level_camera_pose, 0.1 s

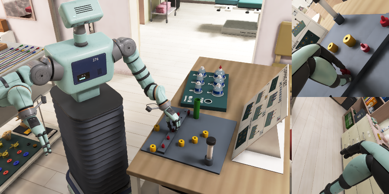R -405 694 792, 0 100 0, 59 0 -81, 81, tips 13 -10 103, 18 89 104, 3 90 105. L 106 887 1099, 4 100 -3, -80 5 60, 6, tips 13 -26 105, 13 -52 106, 5 -37 62. Base. Camera 925, -2 53 85, 100 3 0
R399673448500600500559500419081t500500500i500500500m500500500 L526722525504600497420505560006t500500500i500500500m500500500 B500500500

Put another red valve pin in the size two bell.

L526722525504600497420505560000t500495500i501506500
